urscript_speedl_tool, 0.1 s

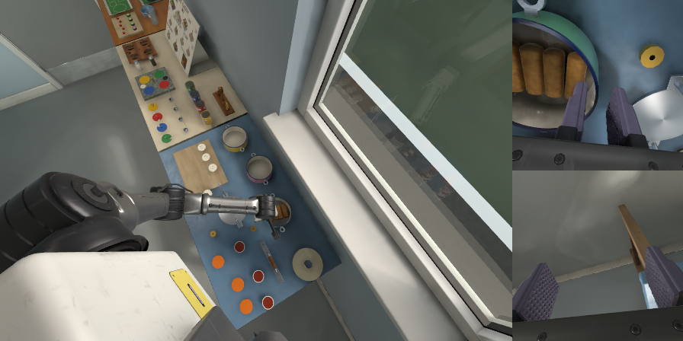R -249 834 -446, 0 100 0, -32 0 95, 94. L 33 908 143, 0 100 0, -97 0 -25, 24. Base. Head 46 69. Camera 976, 0 93 36, 100 0 0

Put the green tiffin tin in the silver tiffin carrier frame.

speedl(in_tool([0.000, 0.000, 0.000, 0.00, 0.00, 0.00]), a=5) # right
rq_move(0) # right
speedl(in_tool([-0.004, 0.001, 0.071, 0.00, 0.00, 0.00]), a=5) # left
rq_move(190) # left
set_base([0.000, 0.000, 0.00])
set_head([0.00, 0.00])
